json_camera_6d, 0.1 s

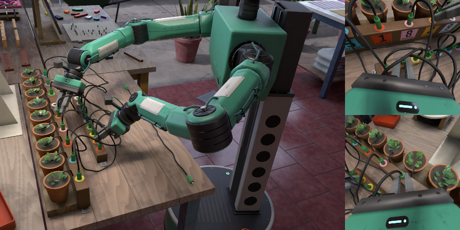R -416 -20 1272, -31 94 -17, -93 -26 25, 13. L -263 77 1226, -77 54 35, 0 -54 84, 13. Camera 803, 8 -84 -54
{"right": {"position": [-0.416, -0.020, 1.272], "rotation": [-0.186, -0.236, -0.954, -0.934, -0.259, 0.246], "gripper": 0.013}, "left": {"position": [-0.263, 0.077, 1.226], "rotation": [-0.642, -0.647, -0.413, 0.005, -0.541, 0.841], "gripper": 0.013}}

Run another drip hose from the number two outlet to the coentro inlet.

{"right": {"position": [-0.417, -0.009, 1.279], "rotation": [-0.194, -0.213, -0.958, -0.936, -0.251, 0.246], "gripper": 0.000}, "left": {"position": [-0.263, 0.088, 1.232], "rotation": [-0.666, -0.629, -0.402, 0.004, -0.542, 0.840], "gripper": 0.000}}
